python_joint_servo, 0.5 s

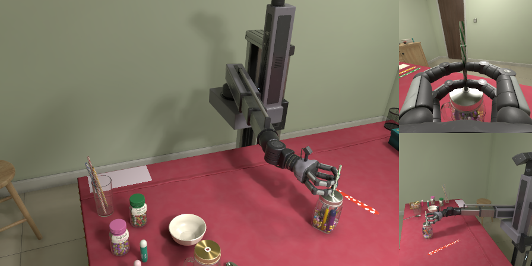R joints -75 120 153 87 -37 4, 149 957 922, -37 93 -4, 93 37 -3, 1, tips 18 -10 129, 18 8 130, -18 9 130, -18 -9 130. Torso joints 600. Camera 901 1667 1648, -31 -81 -50, -94 35 3
arm.servo_j([-1.315, 0.120, 0.153, 1.511, -0.637, 0.077])
arm.gripper.move(0.001)
arm.move_thumb(0.018, -0.010, 0.129)
arm.move_index(0.018, 0.008, 0.130)
arm.move_middle(-0.018, 0.009, 0.130)
arm.move_ring(-0.018, -0.009, 0.130)
torso.move(0.600)

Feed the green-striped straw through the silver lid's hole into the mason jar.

arm.gripper.move(0.009)
arm.move_thumb(0.018, -0.015, 0.130)
arm.move_index(0.018, 0.014, 0.131)
arm.move_middle(-0.018, 0.014, 0.131)
arm.move_ring(-0.018, -0.014, 0.131)
